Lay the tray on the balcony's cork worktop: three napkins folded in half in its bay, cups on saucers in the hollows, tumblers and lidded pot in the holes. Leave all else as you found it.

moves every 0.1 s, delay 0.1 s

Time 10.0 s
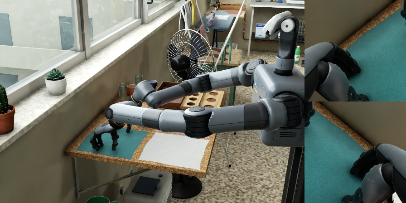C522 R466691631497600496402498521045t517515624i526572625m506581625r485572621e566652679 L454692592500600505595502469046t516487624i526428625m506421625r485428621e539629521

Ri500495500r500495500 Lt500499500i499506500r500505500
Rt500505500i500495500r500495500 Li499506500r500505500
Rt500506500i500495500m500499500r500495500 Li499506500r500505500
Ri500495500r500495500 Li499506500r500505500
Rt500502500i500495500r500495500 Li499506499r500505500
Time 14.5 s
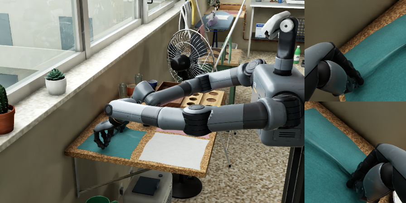C522 R465692631497600495402498521000t512547618i523543622m506562622r487549619e566652679 L454689592500600504595501469000t512453622i523454624m506444625r487452620e539627521

L500500500
Lt503494497i500502499
Lt502500500i500499501m500501500
L500500500t502506501i501494502m500497500r500495502
L501499500t499523503i502482504m500483502r499483503
L501498501t497538501i504461502m500471501r497465501
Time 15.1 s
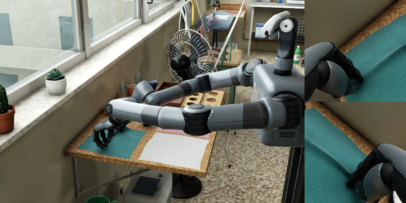C522 R465692631497600495402498521000t512547618i523543622m506562622r487549619e566652679 L454689592500600503595501469000t513456622i524449625m506444626r487448621e539627521

L500498501501500500500t501540500i504460500m500470500r497464499
Lt503527499i503470498
Lt504513499i501485497m500488498
Li501494497
Lt501501500i501495497
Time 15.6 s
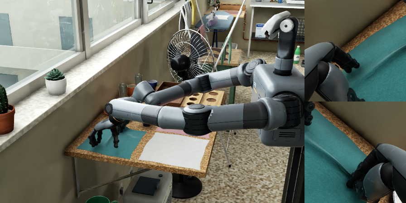C522 R465692631497600495402498521000t512547618i523543622m506562622r487549619e566652679 L454689592500600504595501469073t515499623i527411628m506409626r483408621e539627521

Lt501500500
Li500498498m500500499
Lt501499500
hold
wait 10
L500502500
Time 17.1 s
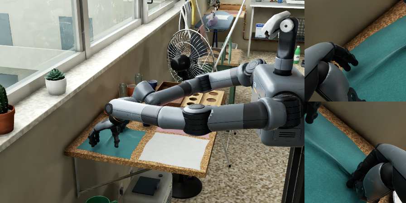C522 R465692631497600495402498521000t512547618i523543622m506562622r487549619e566652679 L454689592500600504595501469075t516499623i528407625m506407624r483408621e539627521

L500504500
L500505500
L500504500
L500504500
L500504500
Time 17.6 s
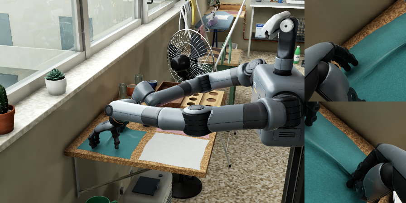C522 R465692631497600495402498521000t512547618i523543622m506562622r487549619e566652679 L454691592500600504595501469075t516499623i528407625m506407624r483408621e539628521

L500505500
L500505500
L500505500
L500504500
L500506500
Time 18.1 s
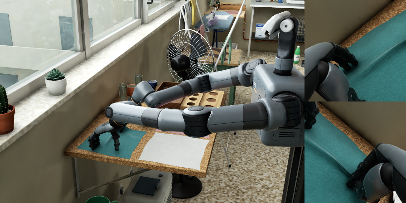C522 R465692631497600495402498521000t512547618i523543622m506562622r487549619e566652679 L454693592500600504595501469076t516499623i528407625m506407624r483408621e539628521

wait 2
Lt501499501m500500501
hold
L500506500499500499500
hold
Lt501499500
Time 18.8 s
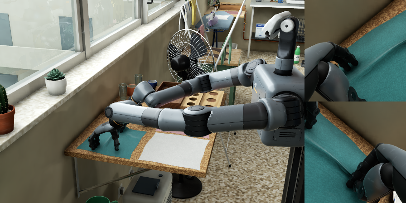C522 R465691631497600495402498521000t512547618i523543622m506562622r487549619e566652679 L454693592501600504595500469075t517499624i528407625m506407624r483408621e539629522

Lm500500501
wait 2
Lt501497500i500504500m500504500r500503500
Lt500492500i499510500m500509500r501508500
Lt500489500i499513500m500512500r501511500
Lt500488500i499513500m500501500r501511500
Lt500488500i499511500m500499500r501512500
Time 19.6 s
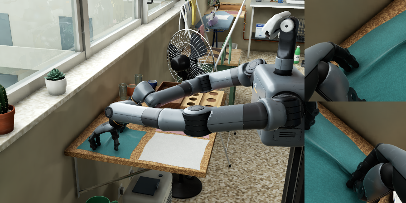C522 R465692631497600495402498521000t512547618i523542622m506562622r487549619e566652679 L454692592500600504595501469065t516496624i527418625m506411625r484416621e539628522

Lt501500500i500505500r500505500
L500507500t501498500i500499500m500501500r500501500
Lt501485499i500506499m500507500r500499500
Lt502471497i499513498m500510500
Lt503462494i499518496m500513500
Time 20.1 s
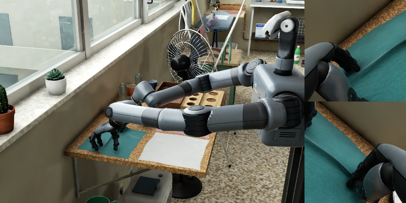C522 R465691631497600495402498521000t512547618i523542622m506561622r487549619e566652679 L454693592501600504595500469057t516492623i526427624m506410624r485423621e539629522

L500506500t503465492i499516496m500514499r500504500
Lt502476492i499515496m500516498r501509500
L502506499t501493498i499509499m500514499r501510500
Lt500503502i500505500r501509500
L502506499t499505503i500503501m500505501r501507500
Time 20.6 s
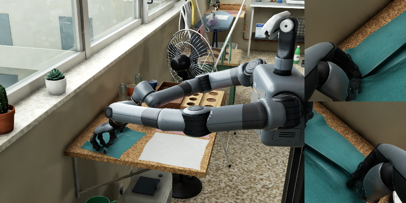C522 R465692631497600495402498521000t512547618i523542622m506561622r487549619e566652679 L454693593500600504595501469007t519458618i524443622m506426623r485430621e539629522

Lt499506503r501506500
Lt499507503i500500501r500505500
L501507499t499506502r500504500
Lt499505501i500499501m500502501r500503500
Lt499505501
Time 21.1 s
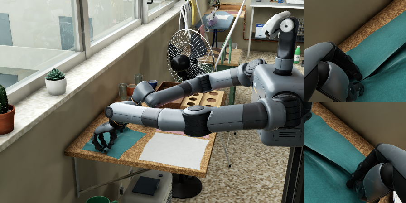C522 R465692631497600495402498521000t512547618i523542622m506561622r487549619e566652679 L454693593500600504595501469013t518466622i524445623m506429623r486441621e539629522

Lt499505501i500499501
Lt500505501
hold
Lm500501501
hold
Rt508516492i499488493r500501501 Lt499505502i500498501m500500501
Rt505505498i500499499m500502501r499508502 L501507498t499512502i501488502m500494501r499490501
Rt502485503i502520503m500510502r499516502 L501506498t499524502i503472502m500482501r498474501
Rt500473505i503532504m500514503r498525502 Lt500529501i503466501m500481501r497468500
Rt500473504i502526502m500514502 L501506499t500530500i503469500m500479500r498477499
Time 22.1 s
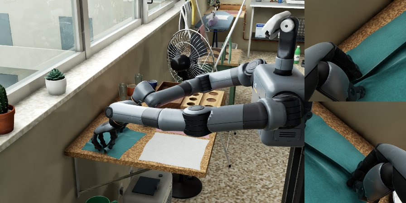C522 R466691631497600495402498521000t513543619i524550623m506565623r486559621e566652679 L454692592501600504595501469036t517478624i525431626m506420625r485425623e539629522

Rt504481503i502520501m500511502r499514500 Lt500527498i503472497m500483499r499487499
Rt504491501i501516499m500507501r499509499 L500507500t499524497i501488498m500485499r499493499
Rt505494501i501515500r499507499 L500508500t499518496i500497499m500487499
Rt503495500i501513499 L499507500t499510497i500504500m500488499
Ri501509500m500499500r500501500 L498506500t500504499i500504501m500489500
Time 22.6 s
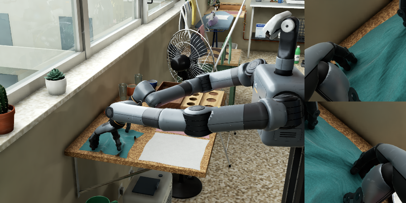C522 R466691631497600495402498521044t517518624i526576624m506581625r485579620e566652679 L455693592500600504595501469091t517511621i528402624m506405623r483405621e539629522

Rr500498501 Lt500499500
R498504501t499506500i500501501m500499500r500495501 Lt500496501
R498505501t499514498i500495500m500496499 Lt500494501m500493501
Rt500522496i499490499m500494498r500496500 Lt500490503i500502500m500501501r500505500
Rt501522495i499489499m500493498 Lt500486503i500504500m500505501r501506500
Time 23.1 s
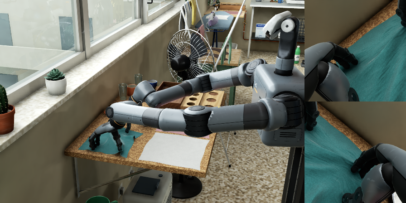C522 R466691631496600495402497521037t517524623i526575624m506580624r485575621e566652679 L455693592500600504595501469090t517509622i528405625m506401624r483405621e539629522

R499505501t501511498i499493500r500497500 Lt500486503i500505501m500505501
R499505500t499482504i501506502m500498502r500502500 Lt500489502
R500505500m500499502 L500505499t500493501i500501500r500501500
Rt499482503i501508501
R500507500t499487501i501506500 Lt500493501i500501500
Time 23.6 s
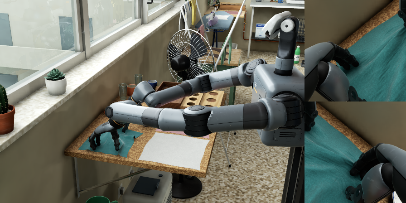C522 R465691631496600495402497521031t518527623i526572625m506576625r485575621e566652679 L454693592501600504595501469078t517501624i528410626m506403624r484410621e539629522

Rt499488501 Lt500494500m500504500
Rt498487501i501505501 Lt500496500i500499500
R500506500t498488501i500505501 Lt500498500m500503500
Rt498487501i500505501 Lr500501500
Ri501506500 Lt500499500
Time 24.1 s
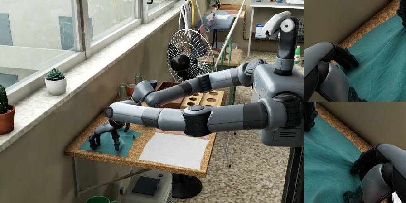C522 R465691631496600495402497521038t517520623i526574625m506576625r485576621e566652679 L454693592501600504595500469078t516500624i528409625m506404624r484411621e539629522

Rt498488500 Li500499500
Lt500499500
Rt498488500
Lt501500500
hold
Rt500496500 Li500499499
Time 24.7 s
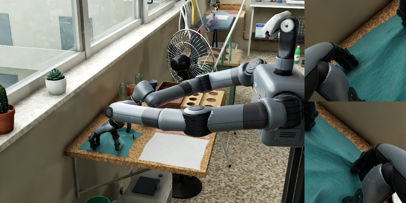C522 R465691631496600495402498521047t516512623i526575624m506576625r485576621e566652679 L454693592501600504595501469079t517501624i528408625m506404624r484411621e539629522

R501506500t500497501
R503506500t500499501 Lt500502501i500497500m500500501r500497500
R505506499i500505501 L501505499t500505500i501494500m500497501r499492500
R506506499t500499500 Lt500506500i501493500m500495501r499489500
R507506498t500498500m500497499 L501505499t500507499r499491500
R507506498t500498500i500501500m500496499 L501505499t500506499m500495500
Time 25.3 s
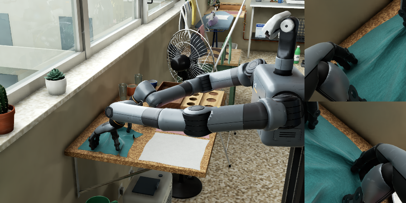C522 R467691631496600495402497521044t516517624i526579625m506577625r485576621e567652680 L455692592501600504595501469087t516505624i528400625m506402625r483401621e539628522

R506506498 L501505499t501505499m500495500
R506506498i500499500 Lm500495500
R507506498t500494500i500499500 L500505499m500495500
R507506498t500492500i500498500 L501505499m500495500
R506506498t500491501i500498500 Lm500494500
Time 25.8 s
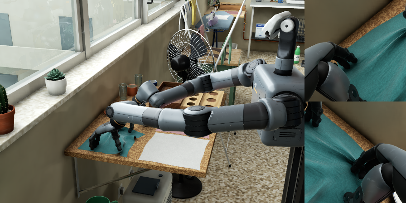C522 R470691630496600495402497521040t517521623i526578625m506575625r485576621e569653682 L455693592500600504595501469093t517509623i529400625m506400624r483400621e539628521

R506506498t500491501i500498500
R506506498 L500504499t499500500
R505506498t500491501i500499500
Ri500499500 L500505499t500499500
Rt500490501
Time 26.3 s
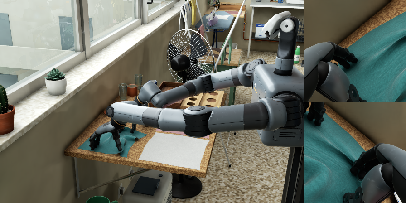C522 R472691629496600495402498521039t517519623i526576625m506575624r485576621e570653682 L456693592500600504595501469093t517508623i529400625m506399624r483400621e539628520

Rm500501500
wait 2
Rt500491500i500499499 Lt500499500
hold
Rt499491500 Lt500498501m500497501
Rt499491500i500501500
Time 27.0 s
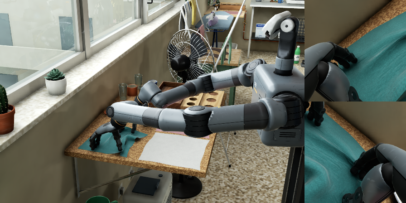C522 R472691629497600495402498521041t517517623i526575624m506575624r485576621e570653682 L456693592500600504595501469093t517508623i529400625m506398624r483400621e539628520

L499504500
R501503500t499492500 L499502500t499498500m500497500
R501501500501500499500t499493500 L499500500
R500497500t499496500 L499496500t499500500
R500493500501500500500t500502500 L499493500t500501500
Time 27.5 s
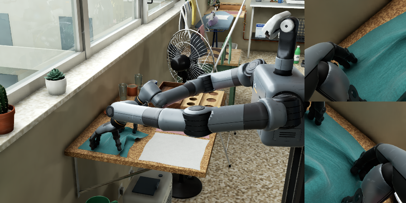C522 R473691629498600496402498521049t516510623i526575624m506576624r485576621e569653682 L455692592501600503595500469091t516506624i529400625m506397625r483400621e539628520

R500491500501500500500t500506500 L500491500m500502500
R499492500t501507500 L501492500
R498494500 L500493500m500503500
R496494501 L499494500
R494495502 L499495500
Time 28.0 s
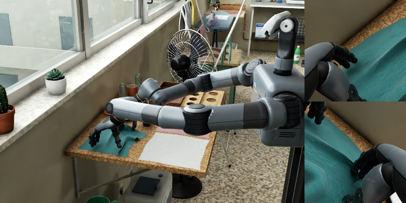C522 R472687629498600497402499521043t517516623i526575624m506576624r485576621e568652682 L455688592501600503595500469091t516507624i529400625m506399625r483400621e539626520

R493495502t500501500 L499495500
R492496502 L499495500
R491496502 L499495500
R490497503 L499496500
R492498502
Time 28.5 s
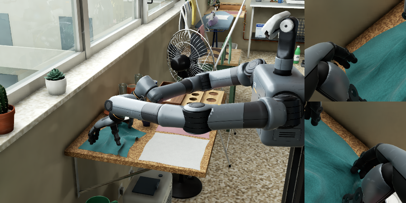C522 R467685631498600497402499521042t517517624i526575624m506576624r485576621e566650680 L455686592501600503595500469091t516507624i529400625m506399625r483400621e539625520

R494499502 L500498500
R496499501
L500499500
R500500500
hold
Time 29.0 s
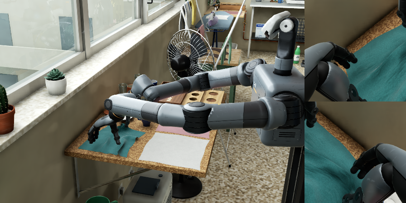C522 R465684631498600497402498521042t517517624i526575624m506576624r485576621e565650679 L454685592501600503595500469091t516507624i529400625m506399625r483400621e539625520

hold
R500499500t500504500i500497500m500496500r500496500 L500499501t500496500i500505500m500504500r500504500
R500497500i500499500m500499500 L500498501t500491500i499511500m500509500r501509500
R500496500501499501500t501515497i499493499m500496499 L501497500501500501500t500489500i499512500m500511500r501511500
R500496500t500502500i500498500m500498500 L501497500t500490500i499512500m500511500r501511500
R500497500500500500500t500509499i500495500m500496500 Lt500490500i499512500m500512500r501511500
Rt499495502i500501501m500500501 Lt500490500i499512500m500512500r501511500
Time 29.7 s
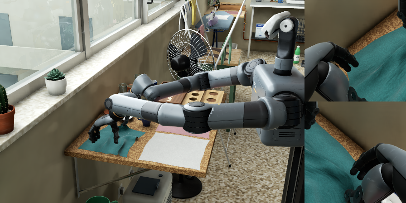C522 R465683631497600498402497520029t517526623i526571624m506572624r485572621e565649679 L454684592500600504595501469065t517495624i527414625m506412625r484412621e539624520

Rt500496501 Lt500491500i499512500m500512500r501512500
Rm500501500 Lt500491500i500505500m500511500r501511500
Rt500497500 Lt500491500i500505500m500506500r500505500
R501500500 Lt500499499m500501499r500503500
Lt501489498i499510499m500504499
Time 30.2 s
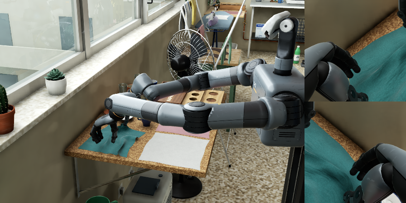C522 R465682631497600497402498521033t517522624i526571625m506572625r485572621e565649679 L454684592500600504595501469038t517481624i526427625m506427625r485427621e539624520

Rt500504500i500497500m500497500r500497500 Lt500498500i500501500m500501500
R497500501t500510500i499491500m500492500r501492500 Lt501490499i500504499m500503500
R494500501t500513500i499488500m500488500r501488500 Lt500502500i500496500m500499500
R491500501t500511500i499489500m500488500r501488500 Lt500502500
R488500502t501508498i500495499m500497499r501493500 Lm500499500
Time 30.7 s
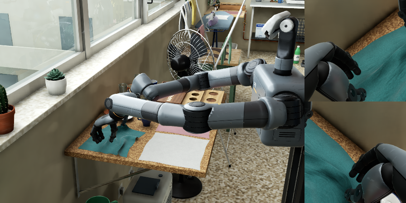C522 R464683632497600497402498521018t517530624i525564625m506565625r486565621e564649678 L454684592500600504595501469027t517474623i525432624m506429624r485428621e539624520

R487499502t500501500i500497500m500499500r500499500
R488499503t500503499i500497499m500499500r500499500
R490500503t501512496i499491497m500494499
R490500502t500499500i500499500m500499500
R491499502t501506498i500496499m500498499
